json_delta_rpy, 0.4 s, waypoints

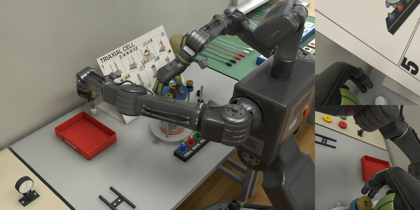R 351 140 226, -1 -1 -100, 49 87 -1, 32, tips 14 23 124, 24 70 125, 6 70 125, -10 40 66, -21 39 60. L 708 227 60, -1 1 -100, -87 50 1, 35, tips 15 -22 125, 24 -72 125, 6 -71 125, -10 -40 66, -22 -39 60. Base. Camera -288 909 965, 53 -59 -62, -74 -67 1

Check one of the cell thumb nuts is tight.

{"right": {"position": {"x": -0.3, "y": -1.6, "z": 1.3}, "thumb": {"thumb_x": 0.6, "thumb_y": 0.4, "thumb_z": -0.2}, "index": {"index_x": 0.0, "index_y": -0.2, "index_z": -0.5}, "middle": {"middle_x": 0.0, "middle_y": 1.0, "middle_z": -0.5}, "ring": {"ring_x": -0.1, "ring_y": -0.2, "ring_z": -0.1}, "little": {"little_x": -0.2, "little_y": 0.0, "little_z": -0.5}}, "left": {"position": {"x": -0.3, "y": -0.2, "z": 1.1}, "rotation": {"roll": -0.1, "pitch": -0.1, "yaw": -0.2}, "grip": 0.36, "thumb": {"thumb_x": 0.0, "thumb_y": -0.5, "thumb_z": -0.7}, "index": {"index_x": 0.2, "index_y": 0.2, "index_z": 0.2}, "middle": {"middle_x": 0.0, "middle_y": -0.2, "middle_z": 0.1}, "ring": {"ring_x": 0.2, "ring_y": 0.0, "ring_z": -0.5}, "little": {"little_x": 0.5, "little_y": 0.2, "little_z": -0.3}}, "base": {"forward": 0.3, "left": 0.0, "turn_left": 0.0}}
